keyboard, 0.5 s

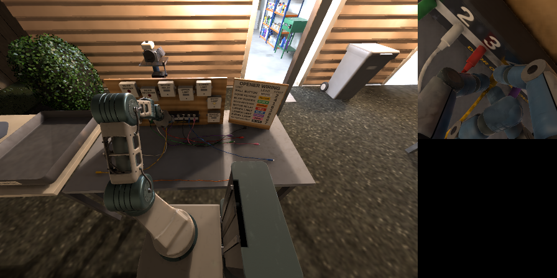R -287 628 726, -2 79 61, 100 0 4, 2, tips 0 -9 157, 23 0 158, 0 12 156, 24 0 99. Base. Head -90 48. Camera 727, 0 74 67, 100 0 0

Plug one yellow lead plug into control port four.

> r1 w3 x2 index 9 0 -1
